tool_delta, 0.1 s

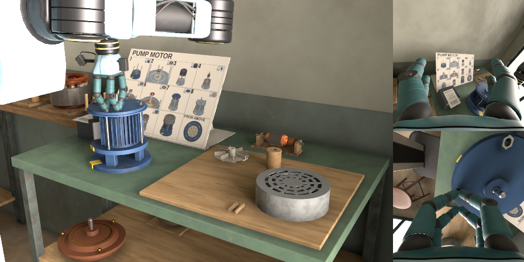R -224 284 1066, 0 100 1, 31 -1 95, 0, tips 18 -6 130, 19 7 130, -19 6 131, -19 -6 131. L -515 68 1336, 93 7 35, 35 -31 -88, 112, tips 19 66 131, 19 -66 131, -19 -66 131, -19 66 131. Base. Camera 472, 0 32 95, 100 1 0

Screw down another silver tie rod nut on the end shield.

R503489505501499572500t500510495i500485493m500485493r500515493 L500499500500500500500 B500500500
